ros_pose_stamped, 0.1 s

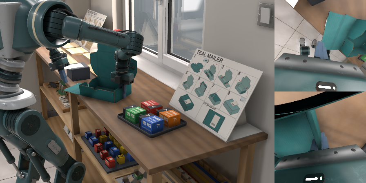R 468 -201 15, -1 -1 -100, 8 -100 1, 8. L 416 158 39, 3 -36 -93, 6 -93 37, 0. Base. Camera -821 -1225 669, 76 55 -36, 58 -81 -1
right_pose: {position: {x: 0.4683, y: -0.2014, z: 0.0149}, orientation: {x: 0.999, y: 0.039, z: -0.008, w: 0.003}}
right_gripper: {position: 0.0085}
left_pose: {position: {x: 0.4158, y: 0.1581, z: 0.0393}, orientation: {x: 0.982, y: 0.035, z: 0.009, w: 0.186}}
left_gripper: {position: 0.0000}
base: {forward: 0.0000, left: 0.0000, turn_left: 0.000}

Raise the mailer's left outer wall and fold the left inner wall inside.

right_pose: {position: {x: 0.4672, y: -0.2016, z: 0.0039}, orientation: {x: 0.999, y: 0.036, z: -0.011, w: 0.003}}
right_gripper: {position: 0.0000}
left_pose: {position: {x: 0.4170, y: 0.1578, z: 0.0343}, orientation: {x: 0.981, y: 0.035, z: 0.007, w: 0.191}}
left_gripper: {position: 0.0001}
base: {forward: 0.0001, left: 0.0001, turn_left: 0.000}
